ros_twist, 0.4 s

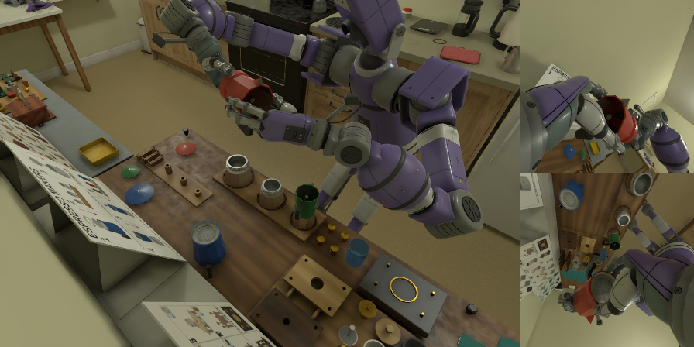R 530 -43 481, 0 100 0, -35 0 -94, 67, tips 15 6 125, 24 89 125, 6 88 125, -10 43 56. L 532 38 482, -1 -100 2, -98 0 -19, 96, tips 15 11 123, 24 -105 124, 6 -105 125, -10 -41 66. Base. Camera 865 512 832, -42 -58 -70, -81 59 0

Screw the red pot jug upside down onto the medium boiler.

right_twist: {linear: {x: 0.000, y: 0.000, z: 0.000}, angular: {x: 0.00, y: 0.00, z: 0.00}}
right_gripper: {position: 0.052}
right_thumb: {thumb_x: 0.000, thumb_y: 0.000, thumb_z: 0.000}
right_index: {index_x: 0.000, index_y: 0.000, index_z: 0.000}
right_middle: {middle_x: 0.000, middle_y: 0.000, middle_z: 0.000}
right_ring: {ring_x: 0.000, ring_y: 0.000, ring_z: 0.000}
left_twist: {linear: {x: 0.001, y: -0.014, z: 0.000}, angular: {x: 0.00, y: 0.00, z: 0.00}}
left_gripper: {position: 0.096}
left_thumb: {thumb_x: 0.000, thumb_y: 0.000, thumb_z: 0.000}
left_index: {index_x: 0.000, index_y: 0.000, index_z: 0.000}
left_middle: {middle_x: 0.000, middle_y: 0.000, middle_z: 0.000}
left_ring: {ring_x: 0.000, ring_y: 0.000, ring_z: 0.000}
cmd_vel: {linear: {x: 0.000, y: 0.000}, angular: {z: 0.000}}
